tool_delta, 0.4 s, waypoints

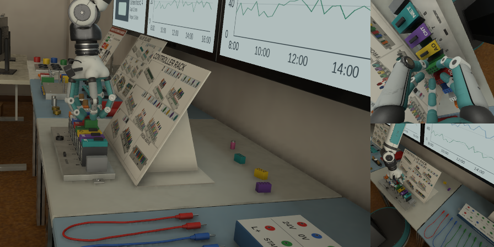R -219 269 1122, 11 99 -4, -36 7 93, 36, tips 0 -26 146, 26 -8 146, 16 22 146, -15 21 147, -25 -8 147. Base. Camera 1160, 2 24 97, 100 -9 0

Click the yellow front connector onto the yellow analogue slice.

R494485487500502504509t500495500i502499500m503504500r497504500l495498500 B500500500
